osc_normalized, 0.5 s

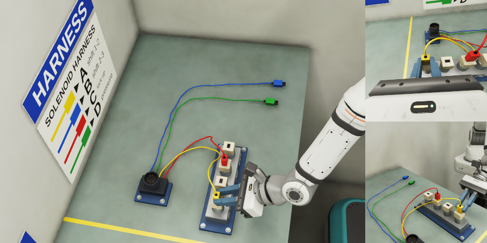R 626 225 106, 84 -7 -54, -8 -100 0, 19. Camera 504 785 1210, 18 -57 -80, -98 -16 -12

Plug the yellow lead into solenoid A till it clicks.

[0.000, 0.000, 0.000, 0.000, 0.000, 0.000, 0.39]
